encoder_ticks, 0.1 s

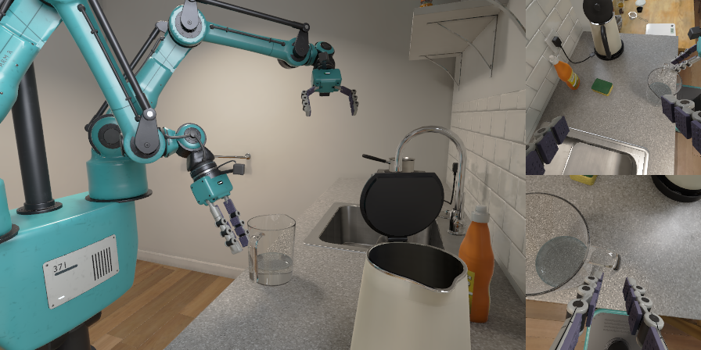R joints -51 34 158 -24 73 59, 420 149 125, 48 -1 -88, -7 -100 -2, 30. L joints 43 36 99 41 103 -105, 562 454 406, 27 -63 -73, -92 -39 0, 116. Torso joints 325. Camera 745 -453 398, -39 90 -18, 92 40 -2
1466,2437,3846,1781,2878,2717,30,2540,2459,3174,2516,3225,853,116,325

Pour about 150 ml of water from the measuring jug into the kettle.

1471,2447,3854,1785,2878,2712,30,2540,2458,3175,2517,3225,853,116,325
